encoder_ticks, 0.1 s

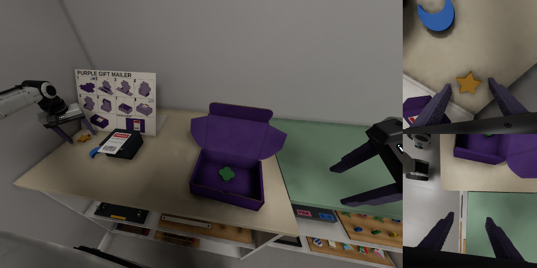R joints 100 66 -81 125 95 -98 -30, 395 -270 1022, 17 0 -98, 98 0 17, 70. L joints 84 71 -90 48 86 -74 -147, 465 710 884, 12 17 -98, -82 57 0, 82. Torso joints 354. Base. Head 15 42. Camera 151 21 1330, 72 19 -67, 26 -97 0
3186,2798,1129,3471,3133,938,1703,70,3000,2858,1025,2590,3028,1205,371,82,354,0,0,2048,2218,2525

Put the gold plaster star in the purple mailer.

3186,2799,1129,3472,3133,938,1703,70,2989,2857,1026,2589,3032,1216,371,82,354,0,0,2048,2217,2525
